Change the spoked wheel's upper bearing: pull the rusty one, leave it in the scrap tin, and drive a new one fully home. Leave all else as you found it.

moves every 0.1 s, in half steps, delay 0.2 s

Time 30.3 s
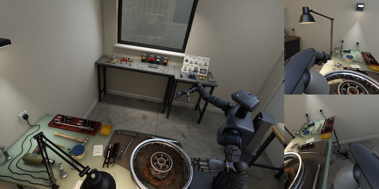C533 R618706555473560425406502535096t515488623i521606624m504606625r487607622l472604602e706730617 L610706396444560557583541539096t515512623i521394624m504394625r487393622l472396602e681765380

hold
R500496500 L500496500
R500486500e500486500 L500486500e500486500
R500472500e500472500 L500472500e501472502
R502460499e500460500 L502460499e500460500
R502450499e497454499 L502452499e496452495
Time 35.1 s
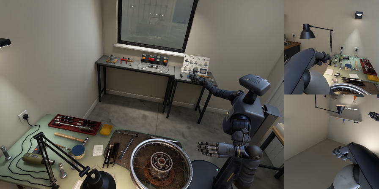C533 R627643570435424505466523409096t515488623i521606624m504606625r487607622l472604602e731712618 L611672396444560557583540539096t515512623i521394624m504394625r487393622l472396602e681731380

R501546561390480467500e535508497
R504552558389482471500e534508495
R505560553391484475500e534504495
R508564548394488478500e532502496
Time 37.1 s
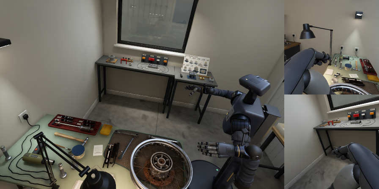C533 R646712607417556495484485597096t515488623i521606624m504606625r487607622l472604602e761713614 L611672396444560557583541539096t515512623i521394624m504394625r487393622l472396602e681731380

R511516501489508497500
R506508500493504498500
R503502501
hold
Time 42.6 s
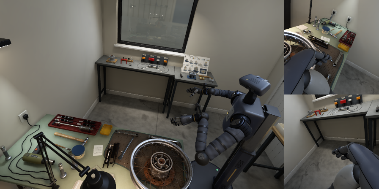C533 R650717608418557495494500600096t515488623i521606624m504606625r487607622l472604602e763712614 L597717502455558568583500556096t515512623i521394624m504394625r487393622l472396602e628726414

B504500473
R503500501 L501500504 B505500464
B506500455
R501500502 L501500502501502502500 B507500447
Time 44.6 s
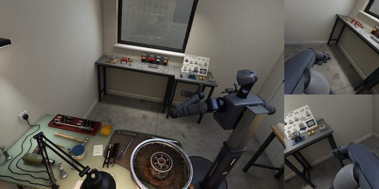C533 R763717637444557560573500568096t515488623i521606624m504606625r487607622l472604602e839712553 L648717610524557578596500471096t515512623i521394624m504394625r487393622l472396602e599726530

B503500473
L497500499 B502500482
R496498499500498500500 L497498497 B501500491
B502500499
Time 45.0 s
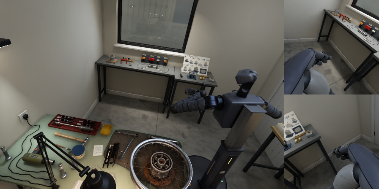C533 R778717633452557566581500559096t515488623i521606624m504606625r487607622l472604602e844712541 L661717619533557575592500460096t515512623i521394624m504394625r487393622l472396602e603726545

B505500504
B510500509
B515500513
B520500517
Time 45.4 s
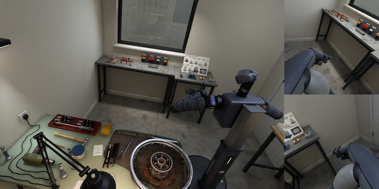C533 R779717633452557566581500559096t515488623i521606624m504606625r487607622l472604602e844712541 L662716621534557575591500459096t515512623i521394624m504394625r487393622l472396602e603726548

L499502503 B525500520
L498502501498498501500 B529500524
R499500503 B534501527
L499500503500500500500 B538501530
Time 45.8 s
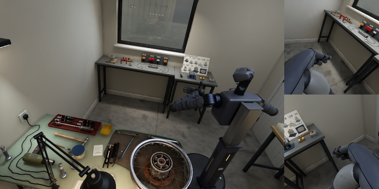C533 R772717644449557564578500562096t515488623i521606624m504606625r487607622l472604602e841712555 L656717627531557576593500463096t515512623i521394624m504394625r487393622l472396602e600726551

B542501532
B546501535
R498500501 B550502539
B553502541
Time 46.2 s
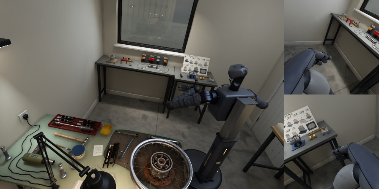C533 R757717665444557559573500569096t515488623i521606624m504606625r487607622l472604602e834712582 L642717637523557579596500472096t515512623i521394624m504394625r487393622l472396602e594726558

L498502501 B556502542
B559503544
B562503548
B565503548
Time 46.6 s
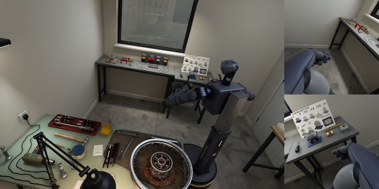C533 R733717692437557552564500577096t515488623i521606624m504606625r487607622l472604602e819712619 L623717650513557581599500484096t515512623i521394624m504394625r487393622l472396602e584726565

B567503549
B568504551
B570504552
B571504552
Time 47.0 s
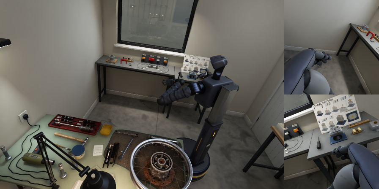C533 R699717720430557542551500586096t515488623i521606624m504606625r487607622l472604602e795712661 L596717663501557582600500499096t515512623i521394624m504394625r487393622l472396602e571726573

L497500499 B572504552
B573504553
B574504553
B573504554
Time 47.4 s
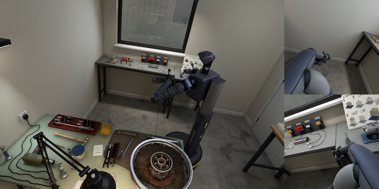C533 R657717745423557529536500593096t515488623i521606624m504606625r487607622l472604602e762712703 L565717671487557581599500515096t515512623i521394624m504394625r487393622l472396602e556726578

B573504553
B572504552
B571504552
B570504551
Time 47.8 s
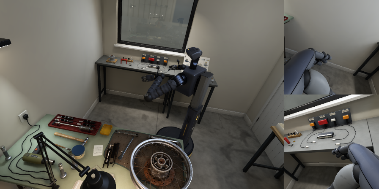C533 R610717764420557516520500598096t515488623i521606624m504606625r487607622l472604602e721712740 L532717675474557578595500532096t515512623i521394624m504394625r487393622l472396602e539726582

B569504549
B566504548
B564504546
B562503544
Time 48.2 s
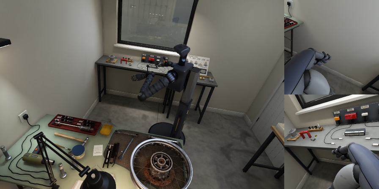C533 R563717774418557503503500600096t515488623i521606624m504606625r487607622l472604602e676712768 L501717674461557572588500547096t515512623i521394624m504394625r487393622l472396602e522726582

B559503541
B555503540
B552503538
B549502534
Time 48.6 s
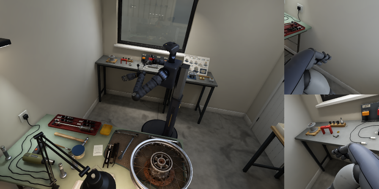C533 R520717776419557491489500599096t515488623i521606624m504606625r487607622l472604602e633712787 L473717668451558566581500559096t515512623i521394624m504394625r487393622l472396602e508726581

B546502530
B541502528
B537502525
B533501520
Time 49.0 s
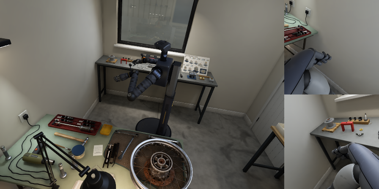C533 R486717773420557481477500597096t515488623i521606624m504606625r487607622l472604602e596712797 L452717660444557560573500568096t515512623i521394624m504394625r487393622l472396602e496726578

R504498499 B529501516
L501498504 B524501514
R503498501 B519501511
B514500507
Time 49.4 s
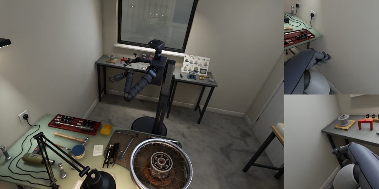C533 R463717768422557475469500595096t515488623i521606624m504606625r487607622l472604602e571712802 L438717653439557555567500574096t515512623i521394624m504394625r487393622l472396602e489726575

R504498501 L504500499 B510500505
B505500503
B503500504
B507500510
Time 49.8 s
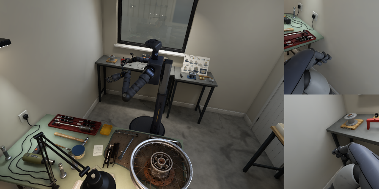C533 R453717767423557473467500594096t515488623i521606624m504606625r487607622l472604602e561712803 L431717651438557553565500576096t515512623i521394624m504394625r487393622l472396602e485726574

B515501520
R493502498 L495502497 B522501527
B530501532
B537501538
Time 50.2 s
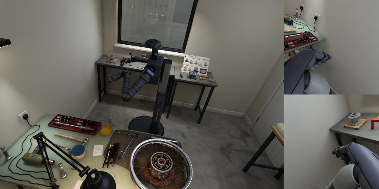C533 R448716764424557470463500593096t515488623i521606624m504606625r487607622l472604602e552712804 L430716647436557551562501578096t515512623i521394624m504394625r487393622l472396602e485727572

B543502547
B548502555
R496500495 L499502496 B553503561
B558503567
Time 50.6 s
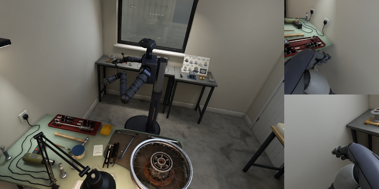C533 R420717750428557460452500587096t515488623i521606624m504606625r487607622l472604602e519712803 L418716632430557542552500586096t515512623i521394624m504394625r487393622l472396602e483726564

B561504571
B563504575
B565505577
B566505578
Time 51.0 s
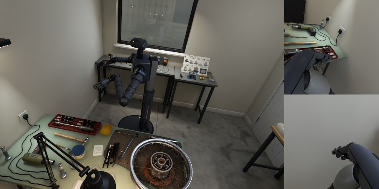C533 R380717720438557446434500576096t515488623i521606624m504606625r487607622l472604602e466713793 L403717604423557527533500595096t515512623i521394624m504394625r487393622l472396602e481726552

L501500496 B565505577
R501500497 B564505575
B562505573
B560504570
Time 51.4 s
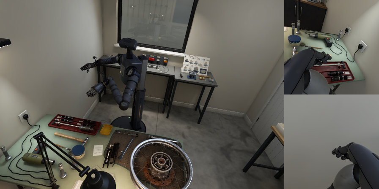C533 R344717676453557433418500557096t515488623i521606624m504606625r487607622l472604602e410713768 L394717569418558507509500600096t515512623i521394624m504394625r487393622l472396602e483726538

B556504564
B551503559
B546503553
L503498503 B540502546
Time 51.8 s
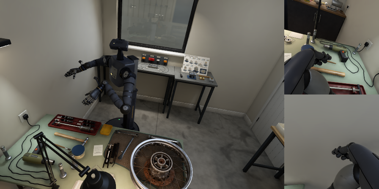C533 R321717629470557424407500537096t515488623i521606624m504606625r487607622l472604602e365713733 L394717536419558488486500599096t515512623i521394624m504394625r487393622l472396602e488726525

R503498503 B534502537
B527501528
R502498506 L501498504 B519501519
B511501511
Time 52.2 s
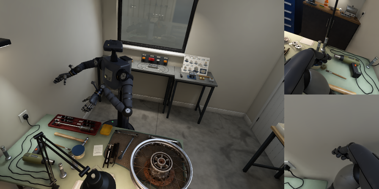C533 R312717594482558420403500522096t515488623i521606624m504606625r487607622l472604602e339713704 L399717514422558476471500596096t515512623i521394624m504394625r487393622l472396602e493726518

L500496506 B505501506
R502496506 B501501510
B499501525
R501500497 L504502499 B499501543
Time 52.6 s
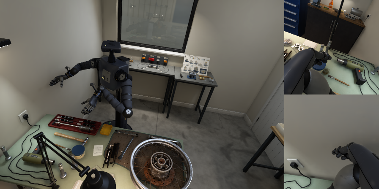C533 R310717584485557420402500518096t515488623i521606624m504606625r487607622l472604602e332712695 L400717507423557473467500594096t515512623i521394624m504394625r487393622l472396602e493727515

L505502496 B500501557
R503500495 B500501564
B500501567
B500501567
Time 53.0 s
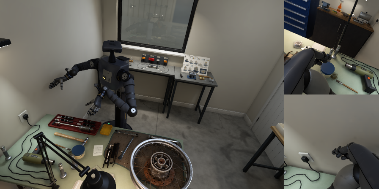C533 R316717569494557418400500507096t515488623i521606624m504606625r487607622l472604602e326712682 L414717503426557464456500590096t515512623i521394624m504394625r487393622l472396602e506727521

L501498502 B499501563
B499501554
B499501543
B499501529
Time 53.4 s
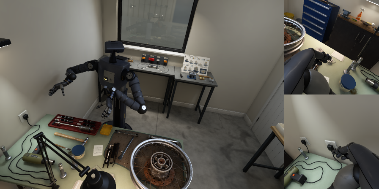C533 R331717543511557419401500487096t515488623i521606624m504606625r487607622l472604602e318713655 L440717498435557450439500579096t515512623i521394624m504394625r487393622l472396602e527726535

L496500501 B499501512
R497500503
R497500503 L496500499
hold
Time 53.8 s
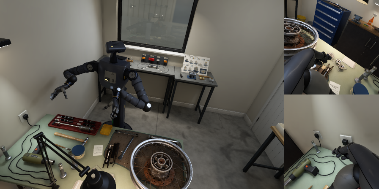C533 R340717533518557420403500478096t515488623i521606624m504606625r487607622l472604602e316713643 L453717498440557444432500573096t515512623i521394624m504394625r487393622l472396602e535726543

hold
hold
Lt500501500i500499500 B500500500
Lt500506498i500493497m500496498r500499499
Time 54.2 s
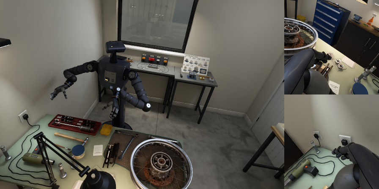C533 R340717533518557420402500478096t515488623i521606624m504606625r487607622l472604602e316712644 L452717498440557444432500573096t515512623i521394624m504394625r487393622l472396602e535727542

Lt500514493i500484491m500489494r500492496l500496497
Lt502520487i500478485m500481487r500484490l499489492
Lt502518486m500481486r500482488l499485488
Lt499511490i500489489l498484486
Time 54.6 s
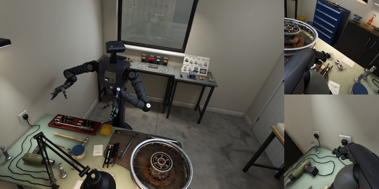C533 R339717533518557420402500478096t515488623i521606624m504606625r487607622l472604602e316712644 L452717498440557444432500573096t515521619i521386621m504387622r487389619l472395601e534727542

Lt499504495m500493494r500493494
Lt499502497r500494495
Lt500501499l499496495
L499500503499502498500t499496505i500506505m500505505r500505504l501502503
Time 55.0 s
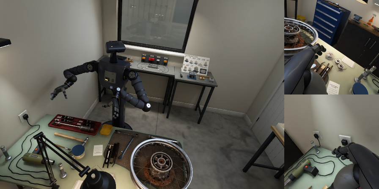C533 R340717533518557420402500478096t515488623i521606624m504606625r487607622l472604602e316712644 L452717498440557444432500573096t515536607i521371608m504370609r487373608l470379588e534727542

L496502506496508495500t499496505i500506505m500505505r500506505
L489506510494518489500t500496504m500505504r500506505
L480510517492528482500t500496503m500502501
L473512521488538477500t500495503i500503502m500502501
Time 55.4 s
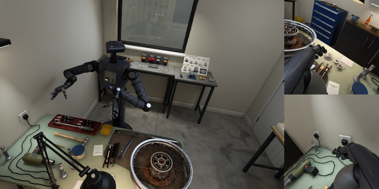C533 R339717533518557420402500478096t515488623i521606624m504606625r487607622l472604602e316712644 L451717499439558446436503576096t515533611i521375612m504374613r487375610l471380590e535726542

L464516525484548472500t500500499i500502502m500502502
L461518528483554468500t500498501i500502502m500502501e535464499
L460516532482556466500t500489506i500507504m500505502e532460496
L461516536482556466500t500499501i500501500m500501500e523464494
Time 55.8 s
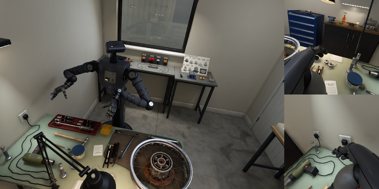C533 R340717533518557420402500478096t515488623i521606624m504606625r487607622l472604602e316712644 L444721505437566460465522591096t515530612i521378614m504376614r487377611l471381590e541723544

L461516536482556466500t500503498i500498498e516468491
L461516534482556466500t500506497i500496498m500498500e508468485
L458516533483556468500i500498499e498470480
L458518533483556468500e489470474
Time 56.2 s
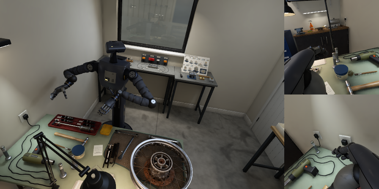C533 R340717533518557420402500478096t515488623i521606624m504606625r487607622l472604602e316712644 L436725513442578476513538592096t515528614i521379614m504378615r487377611l471381590e546715542

L456518533482556466500e478470465
L456516533482554466500e467468458
L456516533482554466500
L457516535482556466500
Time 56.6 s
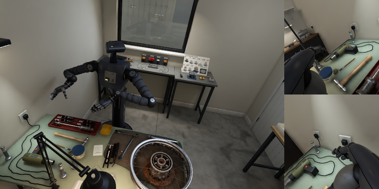C533 R340717533518557420402500478096t515488623i521606624m504606625r487607622l472604602e316712644 L427730521456589487559540570096t515529614i521378614m504377615r487377611l471381590e543708536

L457516535482556466500
L457518535482556466500
L457518535482554466500
L455522536484552470500
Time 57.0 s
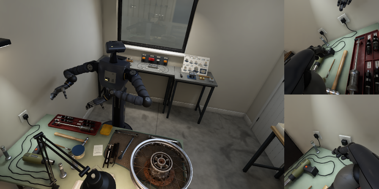C533 R340717533518557420402500478096t515488623i521606624m504606625r487607622l472604602e316712644 L418734529476596488591527533096t515529614i521378614m504377615r487377611l471381590e532701526

L456532533485546473500e418470470
L456544527489536478500
L456558521492524484500
L459566516495514491500
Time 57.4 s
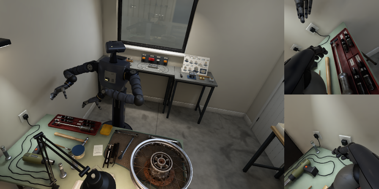C533 R339717533518557420402500478096t515488623i521606624m504606625r487607622l472604602e316712644 L409740536493598482600506495096t515529614i521378614m504377615r487377611l471381590e514693517

L465566509
L472556505500502500500
L482538504
L491522503
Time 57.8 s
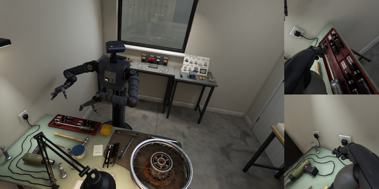C533 R339717533518557420402500478096t515488623i521606624m504606625r487607622l472604602e316712644 L400754539498598480599499485096t515529614i521378614m504377615r487377611l471381590e501698517

hold
L500502500
hold
hold
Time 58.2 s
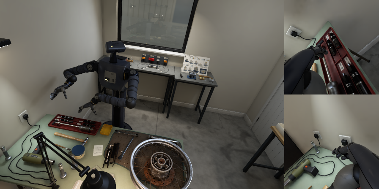C533 R339717533518557420402500478096t515488623i521606624m504606625r487607622l472604602e316712644 L398759539497598480599500485096t515529614i521378614m504377615r487377611l471381590e498702518

L499506498t500502498i500498498m500498498r500498498l499498498
L500516500
L500530500t500502498m500498498
L500542500e498520507
L501554502i500499500e499526509
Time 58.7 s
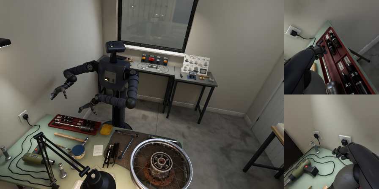C533 R340717533518557420402500478096t515488623i521606624m504606625r487607622l472604602e316712644 L398760539497598480599500485096t515531612i521377612m504376614r487375610l470379589e498703518

L499558503e498532513
L499556503e501534515
L500548500499498503500e500528513
L500534500e501518508
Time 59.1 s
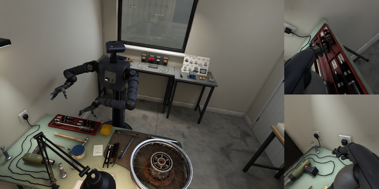C533 R340717533518557420402500478096t515488623i521606624m504606625r487607622l472604602e316712644 L398772539497598480599500485096t515532611i521375612m504375613r487375609l470379588e498709520

L500520500e497510505
Le499506503
hold
hold
